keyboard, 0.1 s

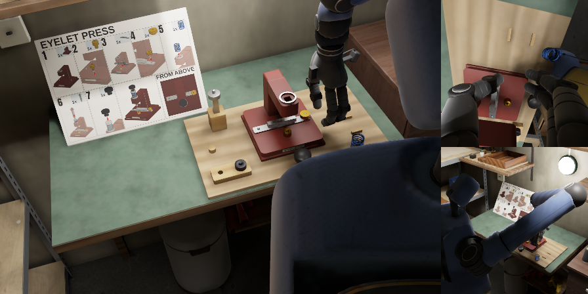R 194 836 914, 0 100 0, 38 0 -93, 42, tips 0 -33 176, 15 31 178, -15 31 178. Base. Camera 932, -7 72 69, 100 9 0

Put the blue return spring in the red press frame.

> d16 r1 s13 e1
